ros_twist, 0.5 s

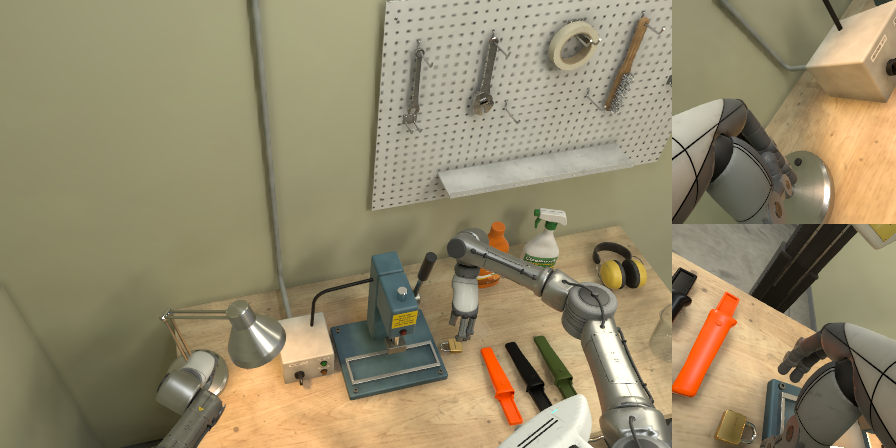R 667 -172 135, 4 6 -100, -94 33 -2, 71, tips 12 8 134, 26 94 135, 7 95 135, -11 44 71. L 648 511 140, 16 7 -98, -89 45 -11, 0, tips 22 -48 87, 19 -50 134, 7 -47 80, -11 -43 71. Camera -194 399 1560, 66 -17 -73, -24 -97 1

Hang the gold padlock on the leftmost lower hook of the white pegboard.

right_twist: {linear: {x: 0.014, y: -0.005, z: -0.128}, angular: {x: 0.10, y: 0.03, z: 0.31}}
right_gripper: {position: 0.071}
right_thumb: {thumb_x: 0.000, thumb_y: 0.000, thumb_z: 0.000}
right_index: {index_x: 0.000, index_y: 0.000, index_z: 0.000}
right_middle: {middle_x: 0.000, middle_y: 0.000, middle_z: 0.000}
right_ring: {ring_x: 0.000, ring_y: 0.000, ring_z: 0.000}
left_twist: {linear: {x: 0.000, y: 0.000, z: 0.000}, angular: {x: 0.00, y: 0.00, z: 0.00}}
left_gripper: {position: 0.000}
left_thumb: {thumb_x: 0.000, thumb_y: 0.000, thumb_z: 0.000}
left_index: {index_x: 0.000, index_y: 0.000, index_z: 0.000}
left_middle: {middle_x: 0.000, middle_y: 0.000, middle_z: 0.000}
left_ring: {ring_x: 0.000, ring_y: 0.000, ring_z: 0.000}
